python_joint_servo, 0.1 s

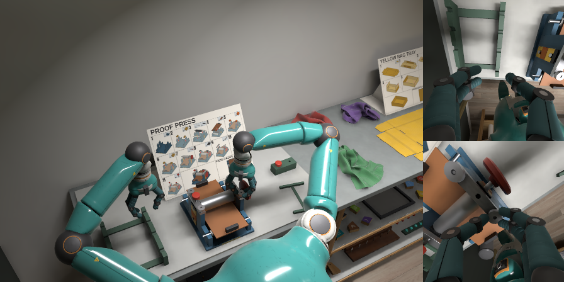R joints 139 79 -79 123 -60 94 29, 385 -171 162, 1 -1 -100, -68 -73 0, 15, tips 0 -16 144, 12 17 146, -12 15 145. L joints 133 70 -67 102 -62 108 -28, 448 167 222, -1 1 -100, -12 -99 -1, 42, tips 0 30 145, 12 -29 147, -12 -29 147. Torso joints 376. Base. Camera -371 443 1177, 65 -42 -63, -54 -84 0
right.servo_j([2.422, 1.374, -1.387, 2.152, -1.045, 1.641, 0.504])
right.gripper.move(0.015)
right.move_thumb(0.000, -0.016, 0.144)
right.move_index(0.012, 0.017, 0.146)
right.move_middle(-0.012, 0.015, 0.145)
left.servo_j([2.323, 1.220, -1.174, 1.788, -1.090, 1.892, -0.492])
left.gripper.move(0.042)
left.move_thumb(0.000, 0.030, 0.145)
left.move_index(0.012, -0.029, 0.147)
left.move_middle(-0.012, -0.029, 0.147)
torso.move(0.376)
base.move(0.000, 0.000, 0.000)

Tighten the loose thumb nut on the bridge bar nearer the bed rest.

right.servo_j([2.470, 1.382, -1.446, 2.148, -1.033, 1.618, 0.999])
right.gripper.move(0.000)
right.move_thumb(0.000, 0.008, 0.131)
right.move_index(0.012, -0.004, 0.136)
right.move_middle(-0.012, -0.004, 0.138)
left.servo_j([2.325, 1.221, -1.174, 1.787, -1.089, 1.894, -0.492])
torso.move(0.375)
